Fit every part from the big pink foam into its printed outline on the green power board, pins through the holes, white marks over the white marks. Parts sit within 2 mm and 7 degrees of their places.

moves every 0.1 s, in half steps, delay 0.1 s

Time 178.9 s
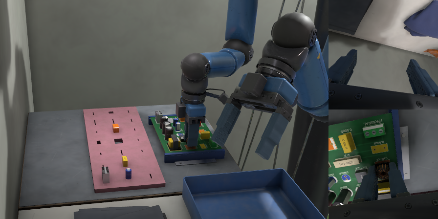C524 R526666561500600500522500402024e565617630 L536599431457573447560480423094e600608509

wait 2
R498500500
R498504500
R498508500
R500508500
R500508500
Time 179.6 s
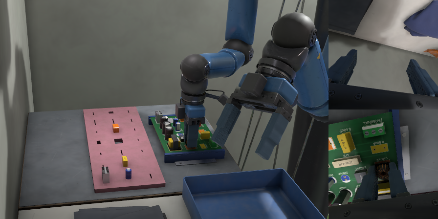C524 R526668561500600500522500402024e565617630 L536599431457573447560480423094e600608509

R500506500
R500504500
hold
hold
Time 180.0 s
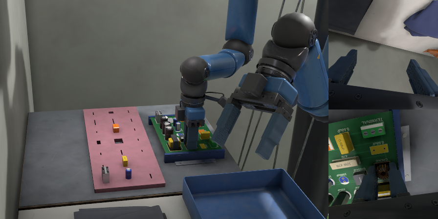C524 R526669561500600500522500402024e565617630 L536599431457573447560480423094e600608509

R500500500500502500510
R500500500500502500506
R500500500500500500500
hold
hold
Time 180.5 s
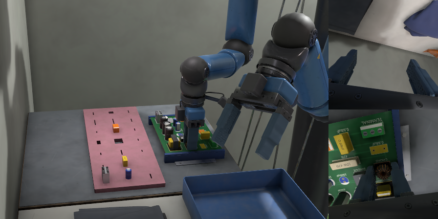C524 R526669561500600500521500402034e565617630 L536599431457573447560480423094e600608509

hold
R500492500
R500480500
R500468500
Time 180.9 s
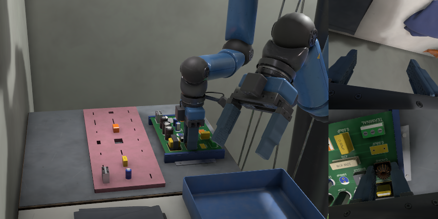C524 R526667561500600500521500402030e565617630 L536599431457573447560480423094e600608509

R502458500
R496462498500500500514
R484478493
R467494485
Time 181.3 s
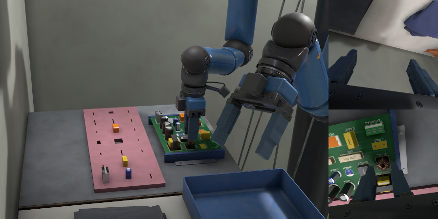C524 R525660561500600500521500402030e564617628 L536599431457573447560480423094e600608509

R443500474
R417500461
R396500452
R386500447500502500500
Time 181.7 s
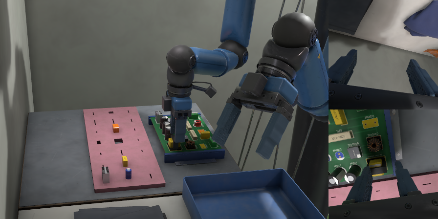C524 R510660554500600500521500402044e554616615 L536599431457573447560480423094e600608509

R386500445
R398506452
R415518461
R441526474
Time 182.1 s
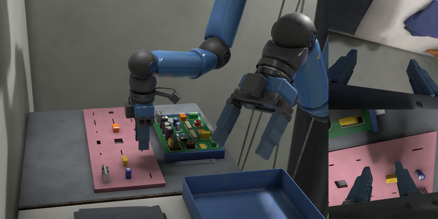C524 R486661543501600500520500402044e538608600 L536600431457573447560480423094e600608509

R467524485
R486516493
R496506498
hold
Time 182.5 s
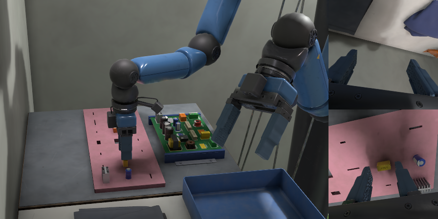C524 R480665540501600500520500402044e535606598 L536599431457573447560480423094e600608509

hold
hold
R500508500
R500516500
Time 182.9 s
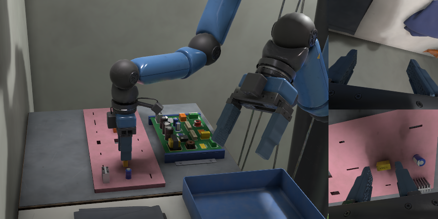C524 R480667540500600500520500402044e535606598 L536599431457573447560480423094e600608509

R500522500
R500522500
R500518500
R500510500500500502479
